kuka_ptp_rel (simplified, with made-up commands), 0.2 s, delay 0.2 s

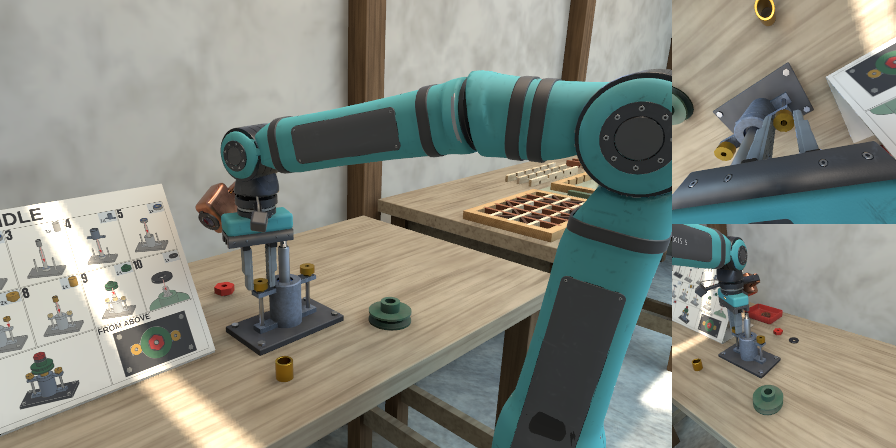R joints -22 -14 117 0 77 32, 474 171 107, 0 0 -100, 17 99 0, 27. Base. Camera -325 541 489, 80 -52 -31, -55 -84 0

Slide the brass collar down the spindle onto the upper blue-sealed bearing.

PTP_REL {A1 -0.06, A2 -0.16, A3 -1.02, A4 0.00, A5 1.18, A6 0.06}
GRIP(37.0)
